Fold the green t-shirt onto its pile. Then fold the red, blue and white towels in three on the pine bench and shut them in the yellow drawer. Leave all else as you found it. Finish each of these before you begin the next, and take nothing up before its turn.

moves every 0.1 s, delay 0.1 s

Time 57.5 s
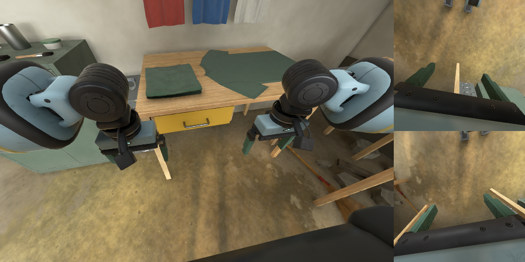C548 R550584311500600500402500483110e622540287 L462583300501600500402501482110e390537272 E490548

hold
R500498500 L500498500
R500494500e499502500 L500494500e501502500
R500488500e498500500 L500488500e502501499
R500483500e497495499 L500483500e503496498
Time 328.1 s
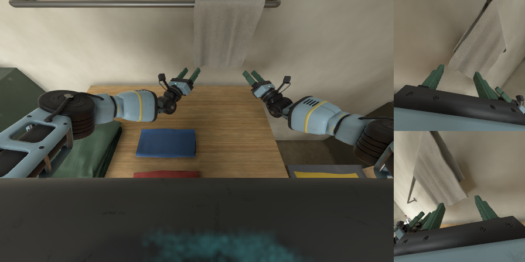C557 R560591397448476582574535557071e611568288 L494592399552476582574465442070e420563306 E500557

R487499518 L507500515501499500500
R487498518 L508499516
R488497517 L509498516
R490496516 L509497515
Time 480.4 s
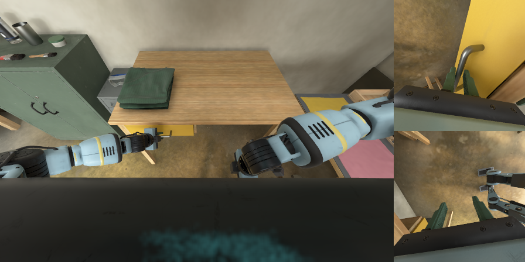C557 R537630288500600507501507400060e607547296 L446669354525574563499436576026e385584277 E500557

hold
hold
L499499499
L499497499501500500500
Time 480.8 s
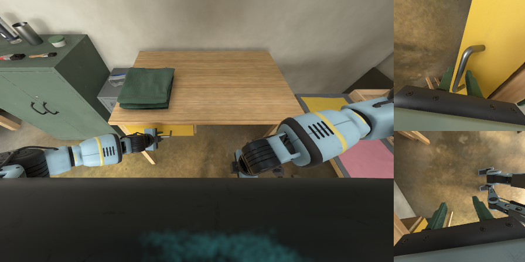C557 R537630288500600507501507400060e607547296 L446670353525574562499436577030e385584277 E500557

L499496498
L498496496
L497492494
L496488491
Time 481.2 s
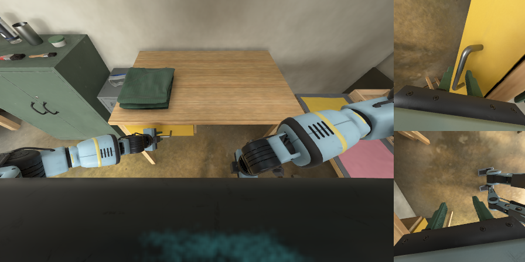C557 R537630288500600507501507400060e607547296 L445668352525574563499435576030e383584276 E500557

L495485488
L495485486499500500530
L495485485498500500500
L495485483497499501500
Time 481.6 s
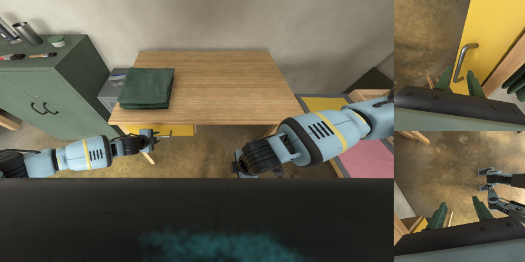C557 R537630288500600507501507400060e607547296 L443661347525574563499436577044e378580273 E500557

L496485480494499502500
L497486476490499502500
L497487472489498503500
L497487470489498503500
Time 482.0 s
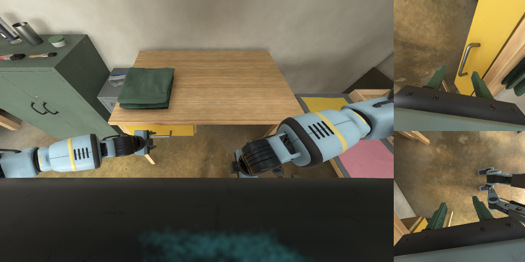C557 R537630288500600507501507400060e607547296 L441655338522581555499444583060e373574271 E500557

L497486468489499503500
L496486468489499503500e491484497
L497488469489499503500e493486498
L498488471489498504500e495489500
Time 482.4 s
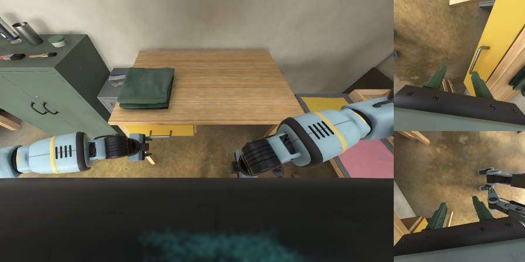C557 R537630288500600507501507400060e607547296 L440649324517589542499457590060e369567269 E500557

L498488472489498504500e497491500
L498488473489499505500
L498488474489499505500
L498489474489499505500
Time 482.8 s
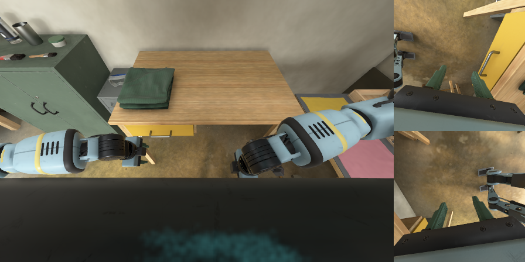C557 R537630288500600507501507400060e607547296 L439644312510595528499472596060e367563269 E500557

L498489474489499505500
L499489475489499505500
L499491479491499505500
L499494483493499504500
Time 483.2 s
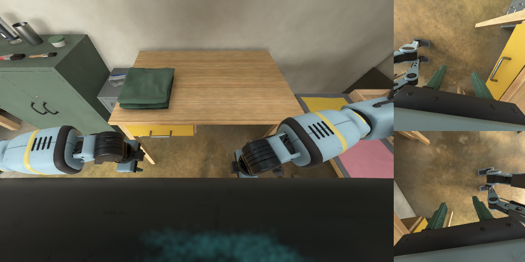C557 R537630288500600507501507400060e607547296 L438639301503599513499487599060e367561270 E500557

L500497491496500502500
hold
hold
hold
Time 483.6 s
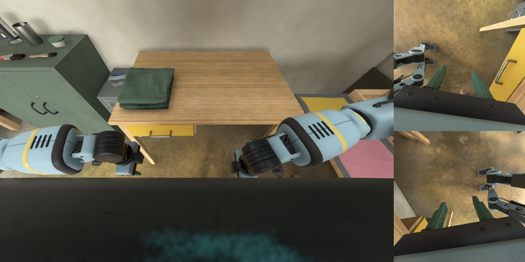C557 R537630288500600507501507400060e607547296 L438638298500600508499492600060e367561271 E500557

hold
hold
hold
hold
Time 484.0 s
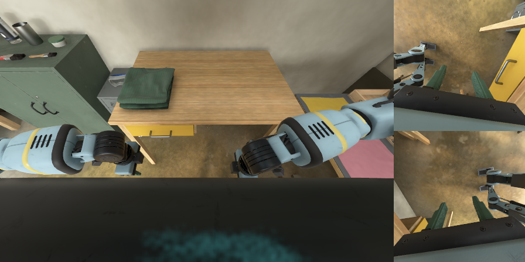C557 R537630288500600507501507400060e607547296 L438638298500600508499492600060e367561271 E500557

hold
hold
hold
hold
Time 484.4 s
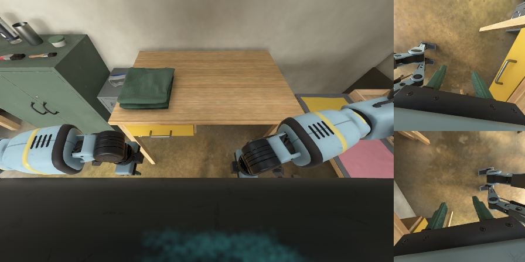C557 R537630288500600507501507400060e607547296 L438638298500600508499492600060e367561271 E500557

done
